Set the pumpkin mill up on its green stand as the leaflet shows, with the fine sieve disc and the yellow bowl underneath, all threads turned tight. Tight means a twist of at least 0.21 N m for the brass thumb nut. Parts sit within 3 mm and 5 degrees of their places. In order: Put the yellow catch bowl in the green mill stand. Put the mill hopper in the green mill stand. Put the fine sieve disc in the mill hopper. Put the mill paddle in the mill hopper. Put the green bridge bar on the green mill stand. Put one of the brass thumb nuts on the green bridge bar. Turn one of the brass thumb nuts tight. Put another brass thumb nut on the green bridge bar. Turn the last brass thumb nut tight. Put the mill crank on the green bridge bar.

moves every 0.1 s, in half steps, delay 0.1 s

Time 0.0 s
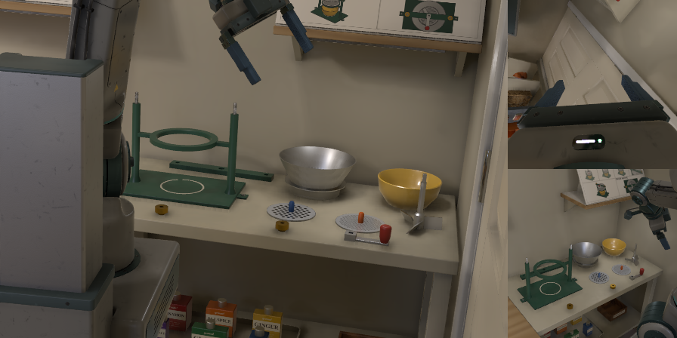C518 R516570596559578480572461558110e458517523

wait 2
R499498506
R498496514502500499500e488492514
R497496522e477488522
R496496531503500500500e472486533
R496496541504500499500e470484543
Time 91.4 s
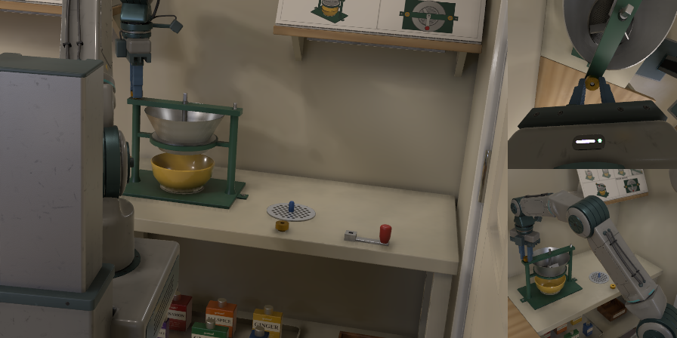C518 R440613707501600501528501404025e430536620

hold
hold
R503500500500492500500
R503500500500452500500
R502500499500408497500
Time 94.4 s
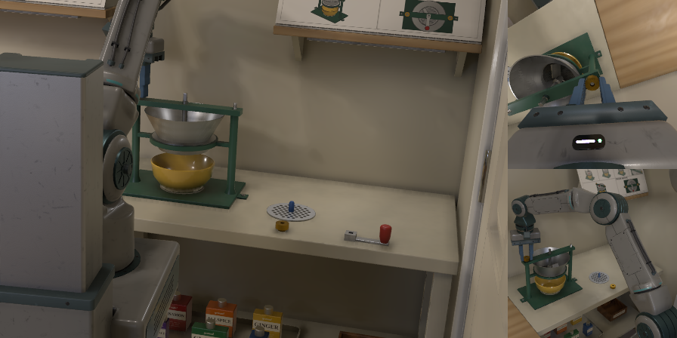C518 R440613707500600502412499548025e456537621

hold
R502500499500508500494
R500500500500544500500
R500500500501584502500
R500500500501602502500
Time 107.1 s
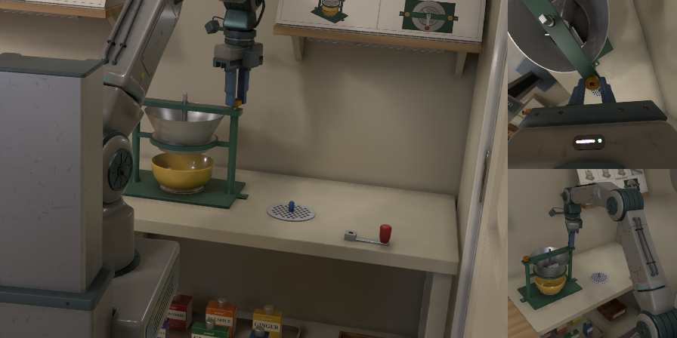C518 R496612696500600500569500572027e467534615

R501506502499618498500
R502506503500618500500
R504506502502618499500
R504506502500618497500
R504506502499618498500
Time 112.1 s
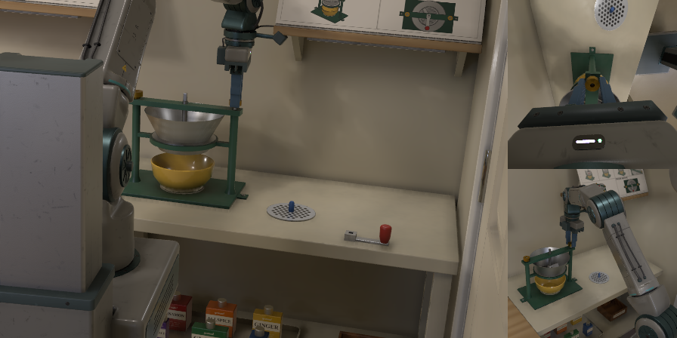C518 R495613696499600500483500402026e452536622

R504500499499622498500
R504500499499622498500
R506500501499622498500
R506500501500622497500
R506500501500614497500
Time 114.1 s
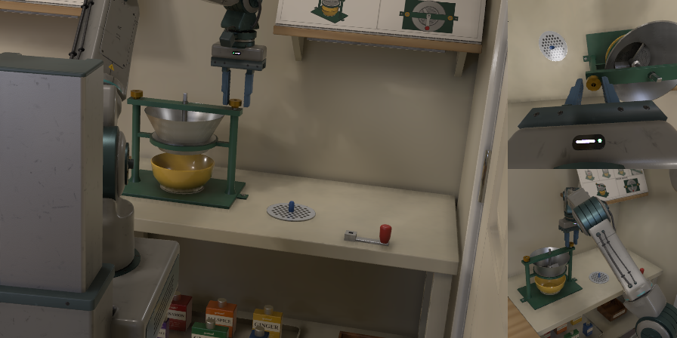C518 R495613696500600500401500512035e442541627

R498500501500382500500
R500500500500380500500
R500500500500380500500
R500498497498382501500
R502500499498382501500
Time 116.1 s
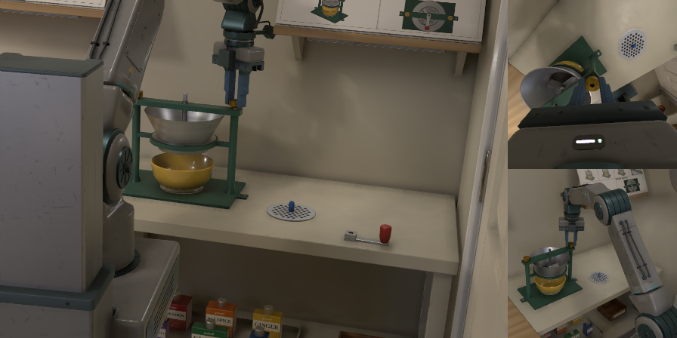C518 R495613696500600500565500424025e457535619

R500500500499620498500
R500500500499620498500
R501500502499620498500
R501500502499618498500
R500500503499618498500
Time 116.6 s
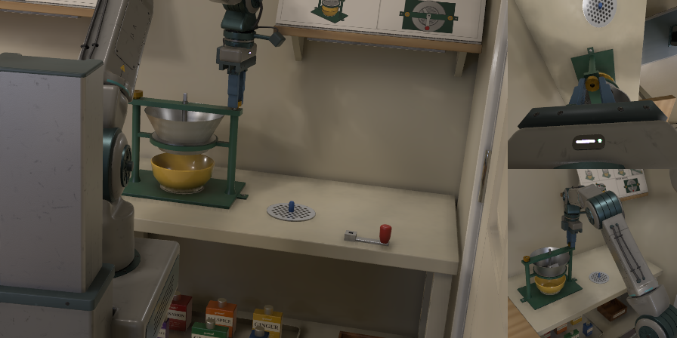C518 R495613696500600500460500409025e451537622

R500500503499620498500
R500500503499620498500
R500500503500618500500
R500500503500618500500
R500500503499592498500
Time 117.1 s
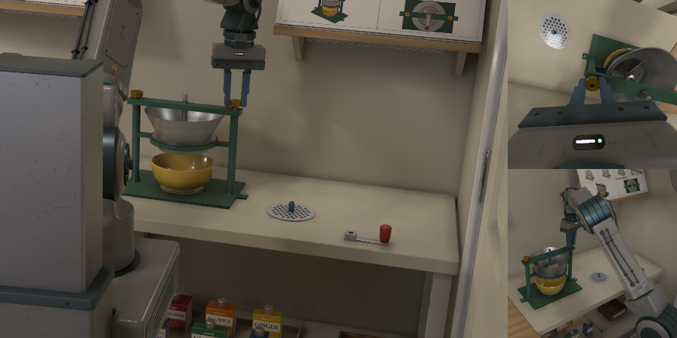C518 R495613696500600500400500496025e444540626

R501498504500546500500
R501498504502512499510
hold
hold
hold
R499502498498474501500
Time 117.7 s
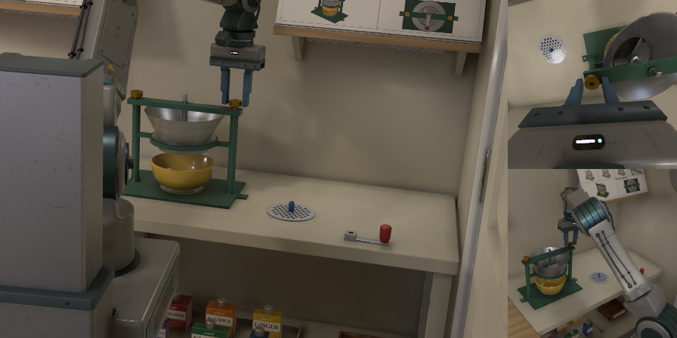C518 R495613697500600501404500527035e442541627

R499502498498428501500
R502500499500394500500
R502498499500384500500
R500500500500384500500
R501500502500384500500
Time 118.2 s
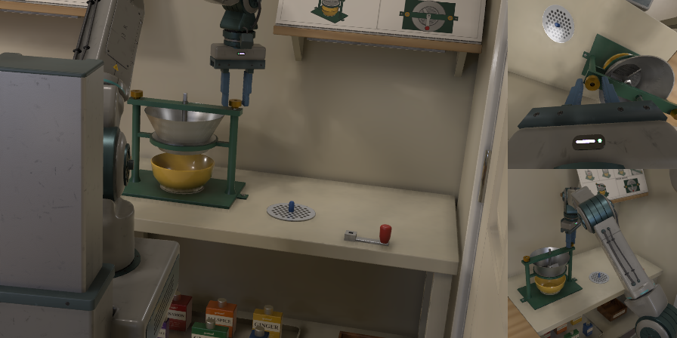C518 R495613696500600500408500460035e446539625

R502500499500384500500
R502500499500384500500e517492490
R500498500500384500500
R499500498498384501500
R500500497498384501500
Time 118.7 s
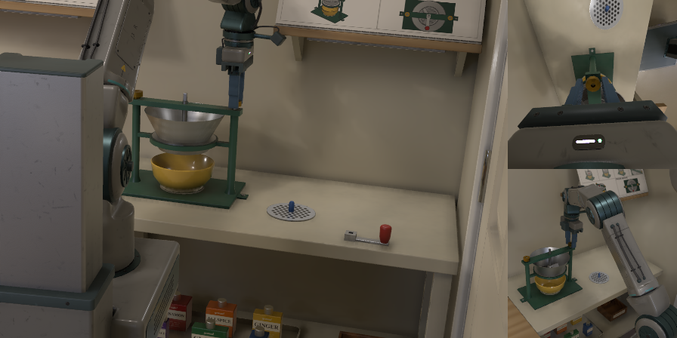C518 R495613697501600500493500400035e452536622

R502500499501384502500
R500500500501384502500
R500500500500386500500
R500500500500386500500
R500500500500384500500
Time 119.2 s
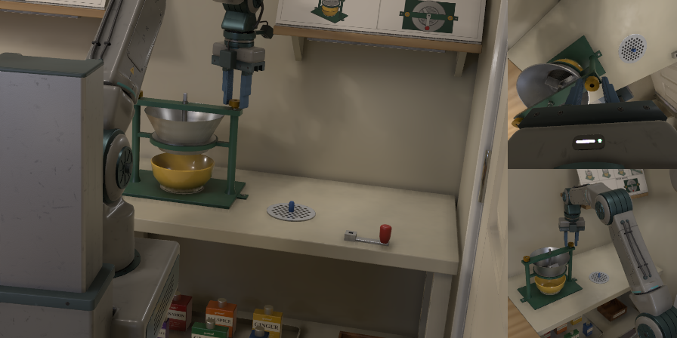C518 R495613696500600500585500447035e459535618

R502500499500384500500
R500500500500384500500
R500498500500410500465
R500498500500456500500
hold
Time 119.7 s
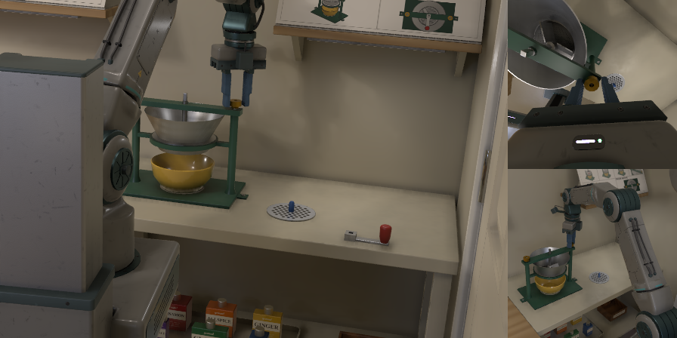C518 R495613696500600500589500545025e465534616

hold
hold
hold
R503500500500550500500
R503500500499598498500
R503500500499616498500
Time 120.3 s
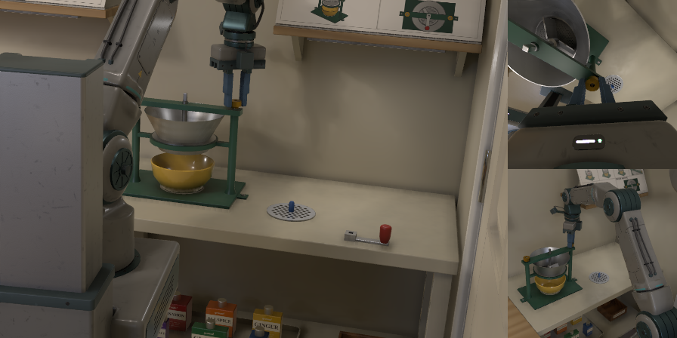C518 R495613696500600500593500537025e464534616

R501500502500618500500
R501500502499620498500
R501500502499620498500
R501500502500618497500
R501500502500618497500
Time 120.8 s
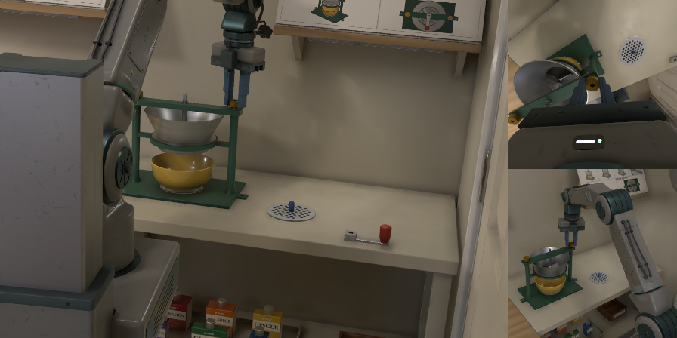C518 R495613696500600500576500435025e458535619

R501500502500620500500
R501500502500618500500
R501500502499618498500
R501500502499618498500
R501500502499618498500
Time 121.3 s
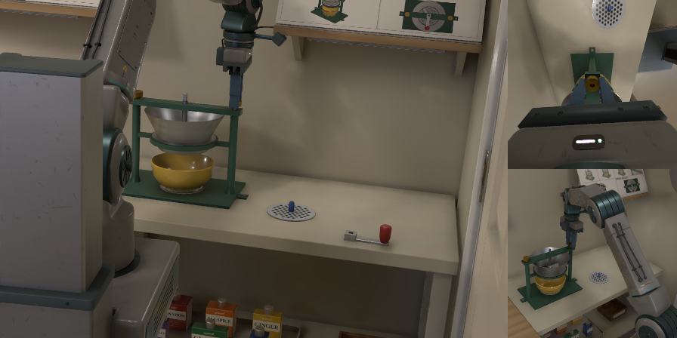C518 R495613696500600500477500403025e452536622

R501500502500618500500e468514517
R501498502500618500500
R500498503499618498500
R500498503500616500500
R500498503502608499500
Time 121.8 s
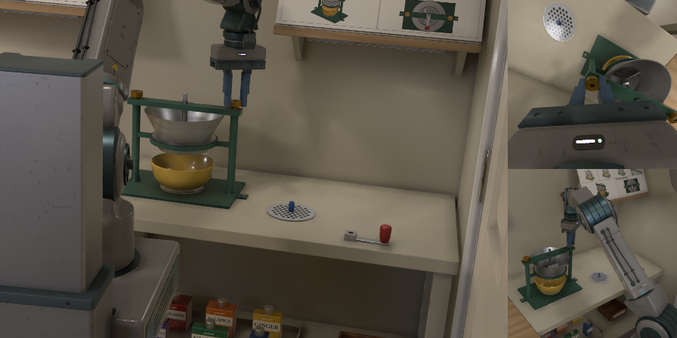C518 R495613696500600500403500475025e444540626

R500498503500570497500
R500498503500526500510
hold
hold
R500500500
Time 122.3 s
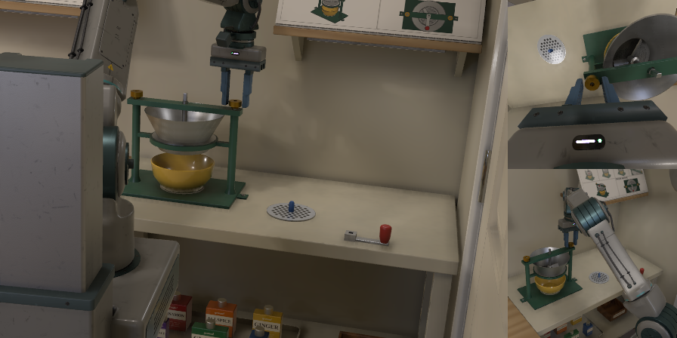C518 R495613696499600500404499527035e442542627

R500500500500492497500
R500500500500452500500
R500500500500408500500
R503500498500388500500
R502500499500386500500
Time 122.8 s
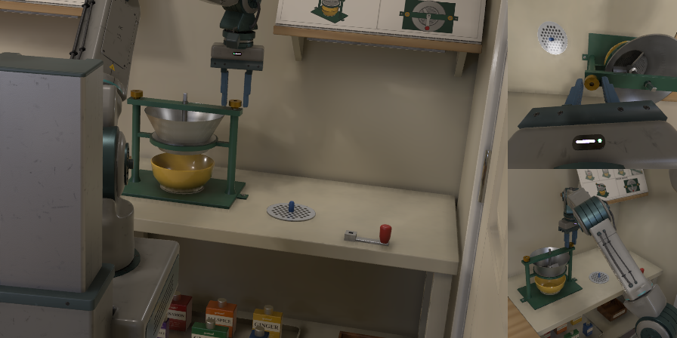C518 R495613697500600500400500492035e444540626

R500500500500384500500
R500500500500384500500
R500498497500384500500
R502500499498384501500
R500500500498384501500
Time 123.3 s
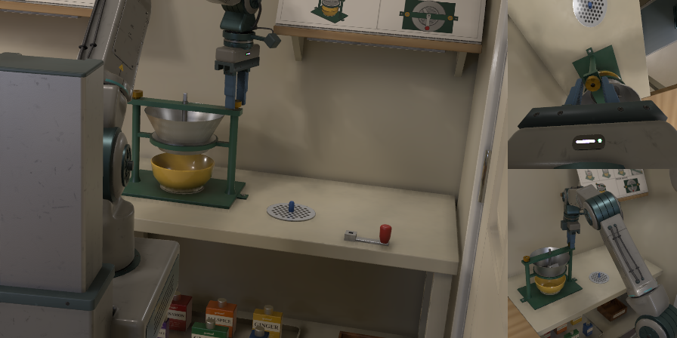C518 R495613696501600500461500408035e450537622

R500500500500384500500
R500498500501384502500
R500500500498384501500
R500502500500386500500
R500500500500386500500
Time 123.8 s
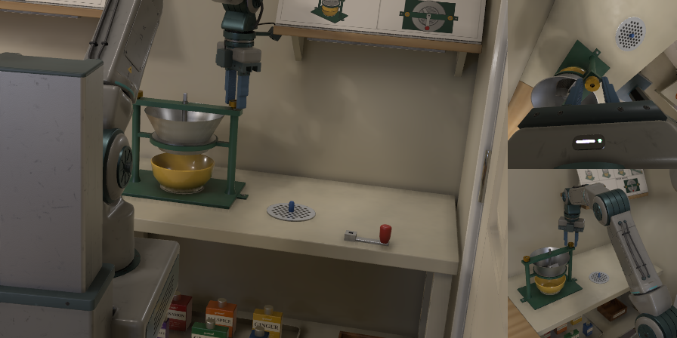C518 R495613696500600500564500423035e457535619

R500498497500384500500
R500500500498384501500
R500500500498384501500
R500500500500392500465
R502500499501432502500
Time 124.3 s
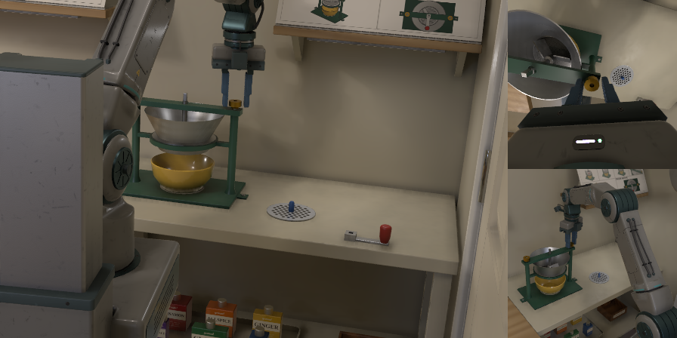C518 R495613696500600500598500521035e464534617

R503500500500476500500
R503500500
R503500500500510500500
R503500500500550500500
R503500500500594500500
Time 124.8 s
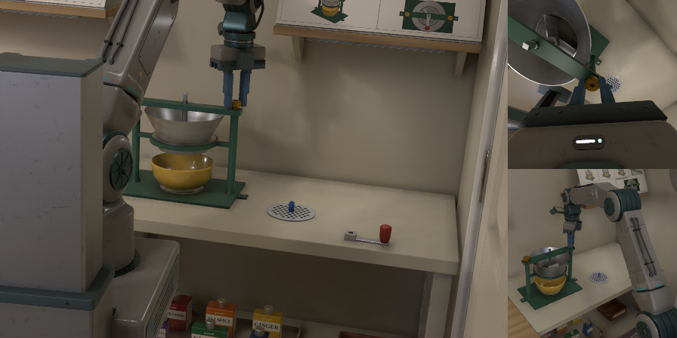C518 R495613696500600500588500548025e465534616

R503500500500614500500
R501500502500618500500
R501500502499620498500e468504514
R501500502499620498500
R501500502499620498500
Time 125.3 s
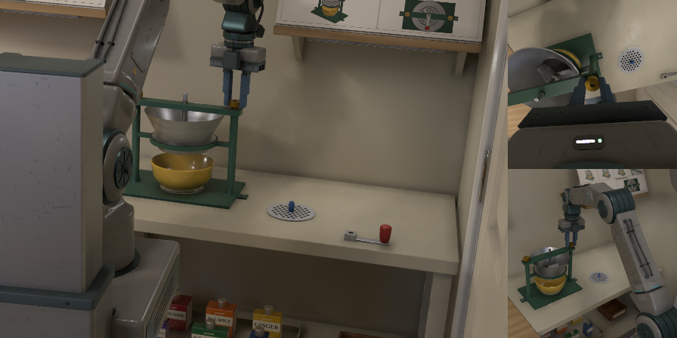C518 R495613696500600500589500454025e459535618

R501500502499618498500
R501500502499618498500
R501500502499620498500
R501500502499620498500
R501500502499618498500
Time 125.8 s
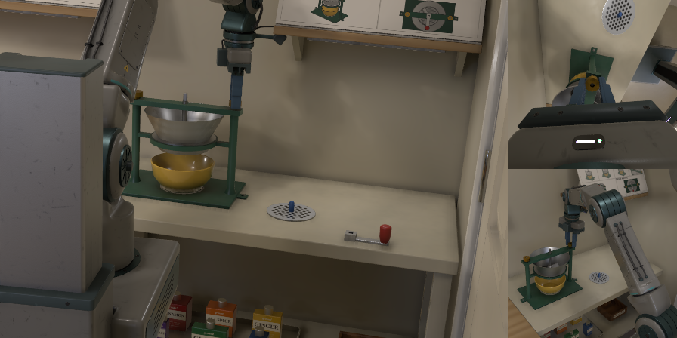C518 R495613696500600500500500400025e453536621

R501500502499618498500
R501500502499620498500
R501500502499620498500
R501500502499618498500
R500498503500618500500
